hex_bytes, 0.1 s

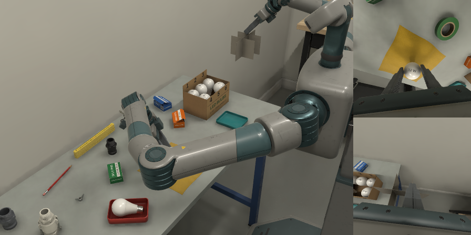R 327 709 1760, -51 77 39, 60 0 80, 0. L -64 925 1096, 42 90 4, -7 0 100, 59. Base. Camera 993, -2 57 82, 100 3 0

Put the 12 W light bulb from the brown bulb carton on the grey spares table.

800800800800800800FFF83980B81E8008008008FE800800800
